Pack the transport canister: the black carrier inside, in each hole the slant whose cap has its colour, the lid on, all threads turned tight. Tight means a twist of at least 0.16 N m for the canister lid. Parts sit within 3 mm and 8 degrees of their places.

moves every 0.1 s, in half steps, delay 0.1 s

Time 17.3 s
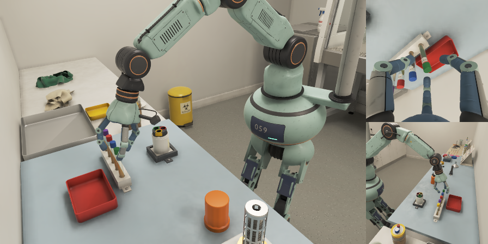C528 R448607413472594482443469424059t500463646i533519647m467519646e531510467

Rt500511500i490494500m510494500
Rt500511500i489494500m511494500
Rt500511500i489494500m510494500
Rt500511500i489494500m511494500
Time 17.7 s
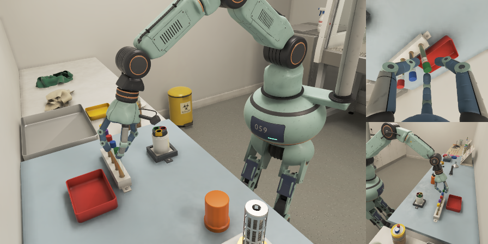C528 R448607413472594482443469424034t500476646i522513647m478513647e531510467

Rt500501500i497498499m503498499
Rt500505498i493496496m507496496
Rt500508496i490494494m510494494
Ri489494494m511494494
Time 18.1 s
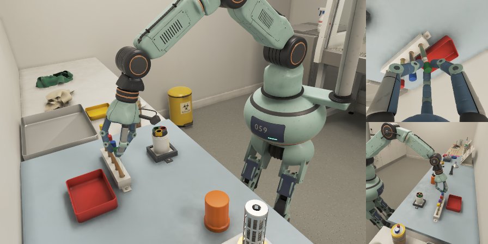C528 R448607413472594482443469424015t500484646i514508646m486508646e531510467

R500490500m510495495
R500472500
R502450503
R505430508
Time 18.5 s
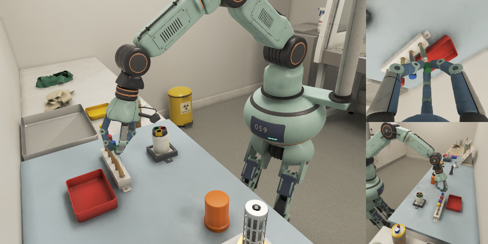C528 R448604413472594482443469424014t500485646i513507645m487507645e533508468

R513426525500502500500
R527432547500506500500
R539444565500508500500
R546454577500508500500
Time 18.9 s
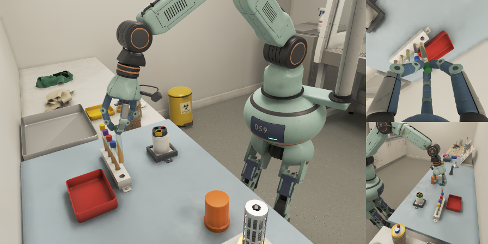C528 R452588421471594483441468426014t500485646i513507645m487507645e541496475

R548462581502508499500
R548464583502510499500
R547464582502510499500
R545466575502508499500
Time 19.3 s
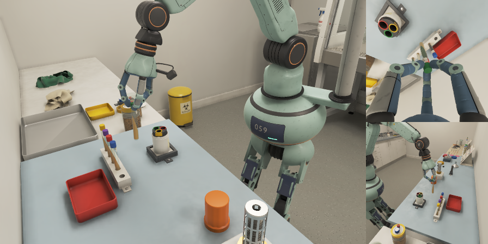C528 R462580438469594485437468430014t500485646i513507645m487507645e554485486

R537472562
R525480543501504497500
R513490525
R506496510
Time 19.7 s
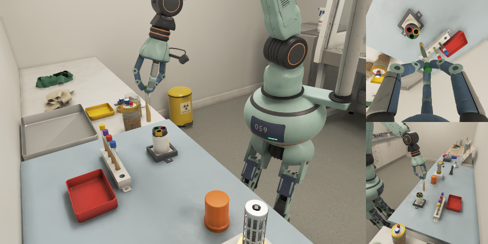C528 R470574450469594486434468432014t500485646i513507645m487507645e562480491

R501500502
hold
hold
R504514510502500499500
